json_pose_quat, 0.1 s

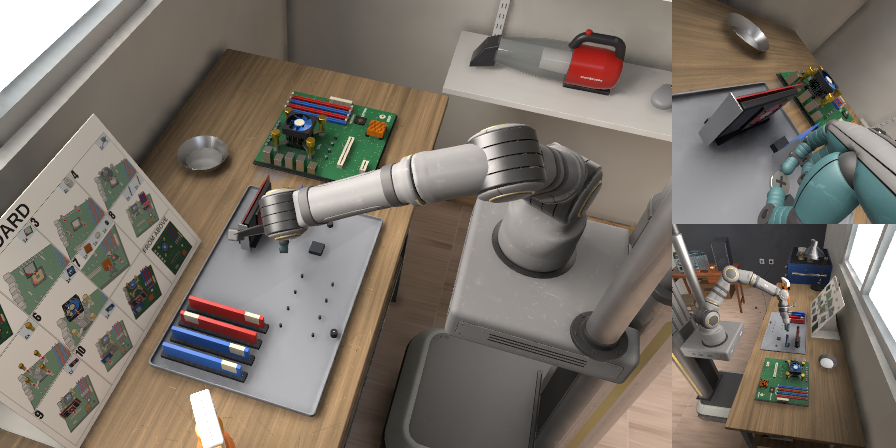R 481 142 60, 0 0 -100, 27 -96 0, 8, tips 14 25 90, 15 53 91, 5 37 55. Base. Camera 207 797 926, 18 -63 -76, -95 -31 3
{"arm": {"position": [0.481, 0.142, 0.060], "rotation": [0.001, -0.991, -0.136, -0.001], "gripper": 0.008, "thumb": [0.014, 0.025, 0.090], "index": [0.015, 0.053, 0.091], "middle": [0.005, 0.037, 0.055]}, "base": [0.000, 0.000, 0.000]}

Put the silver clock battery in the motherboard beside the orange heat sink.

{"arm": {"position": [0.476, 0.065, 0.102], "rotation": [0.001, -0.991, -0.135, 0.001], "gripper": 0.000, "thumb": [0.014, 0.026, 0.089], "index": [0.015, 0.049, 0.090], "middle": [0.005, 0.037, 0.056]}}
